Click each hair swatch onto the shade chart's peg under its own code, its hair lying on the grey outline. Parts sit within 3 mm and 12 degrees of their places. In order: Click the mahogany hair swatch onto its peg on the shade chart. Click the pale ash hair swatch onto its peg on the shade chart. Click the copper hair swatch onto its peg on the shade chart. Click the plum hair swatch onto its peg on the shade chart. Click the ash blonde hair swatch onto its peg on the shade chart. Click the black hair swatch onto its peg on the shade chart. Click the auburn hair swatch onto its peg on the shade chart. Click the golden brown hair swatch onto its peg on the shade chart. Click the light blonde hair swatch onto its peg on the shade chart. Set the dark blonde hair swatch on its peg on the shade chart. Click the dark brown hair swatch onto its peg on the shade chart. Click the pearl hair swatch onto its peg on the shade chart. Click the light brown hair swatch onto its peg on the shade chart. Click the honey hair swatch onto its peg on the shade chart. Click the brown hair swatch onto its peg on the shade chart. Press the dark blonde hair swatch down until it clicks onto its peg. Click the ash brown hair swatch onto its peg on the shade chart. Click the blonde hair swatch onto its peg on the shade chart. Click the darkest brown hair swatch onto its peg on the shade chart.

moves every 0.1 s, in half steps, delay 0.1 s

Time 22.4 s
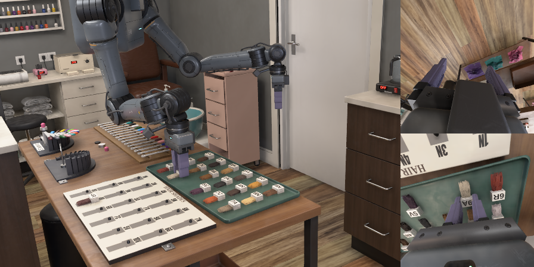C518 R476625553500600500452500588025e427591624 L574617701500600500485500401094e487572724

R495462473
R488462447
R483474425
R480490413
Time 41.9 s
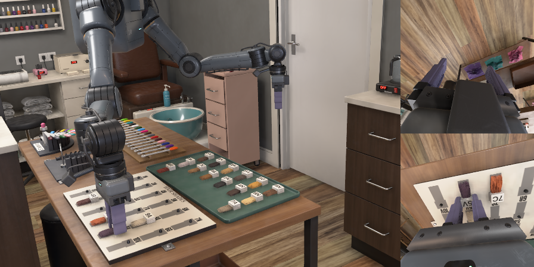C518 R443624474500600500452499588025e425571561 L574617701500600500485500401094e487572724

R500496500498500499516
hold
hold
hold
R502502501
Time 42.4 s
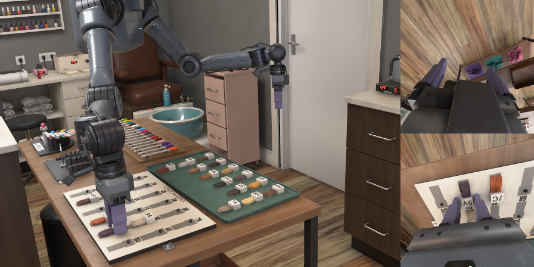C518 R443624474500600500452500588041e425571561 L574617701500600500485500401094e487572724

hold
R500498500
R502484501
R510472503
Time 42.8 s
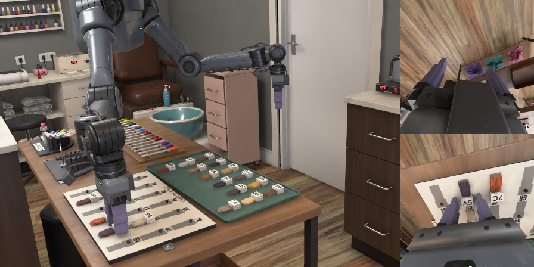C518 R443623474500600500452500588041e426571561 L574617701500600500485500401094e487572724

R535472510
R561476521
R575488528
R582496529
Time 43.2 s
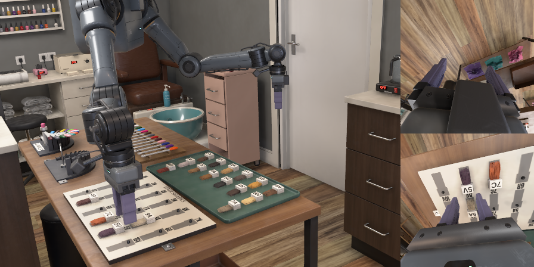C518 R453618477500600499452501588041e432572563 L574617701500600500485500401094e487572724

R582500529
R584500528
R584500528
R584500530
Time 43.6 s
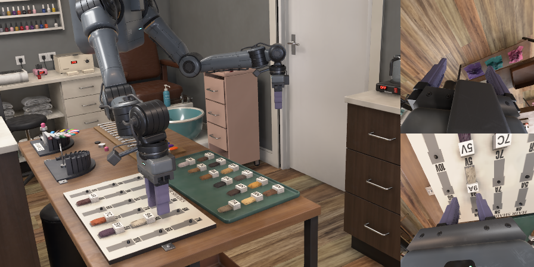C518 R471617483500600499452500588041e438572566 L574617701500600500485500401094e487572724

R584500530501502498500
R582500529
R583500527
R583502527
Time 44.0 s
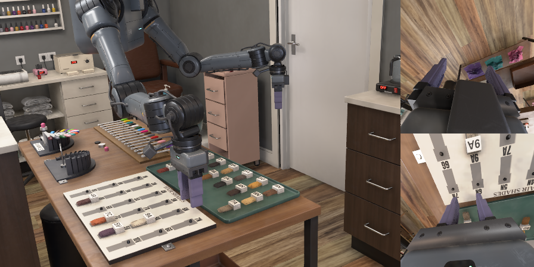C518 R490617490500600500453500588041e446570567 L574617701500600500485500401094e487572724

R582502529
R578502527
R561508521
R539512512500500500500
